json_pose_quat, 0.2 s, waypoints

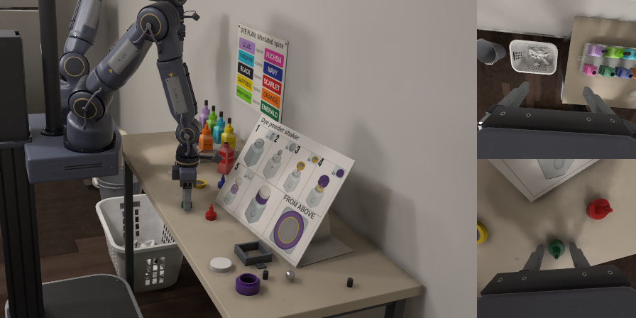R 296 -408 857, 0 0 -100, -27 -96 0, 52. L 494 357 1153, 0 0 -100, 0 -100 0, 110. Base. Camera -199 -1847 1582, 39 85 -36, 92 -39 6
{"right": {"position": [0.296, -0.408, 0.857], "rotation": [0.002, -0.991, 0.135, -0.001], "gripper": 0.052}, "left": {"position": [0.494, 0.357, 1.153], "rotation": [0.000, -1.000, 0.000, 0.001], "gripper": 0.110}, "base": [0.000, 0.000, 0.000]}

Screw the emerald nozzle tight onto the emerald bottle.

{"right": {"gripper": 0.012}, "left": {"position": [0.494, 0.358, 1.153]}}
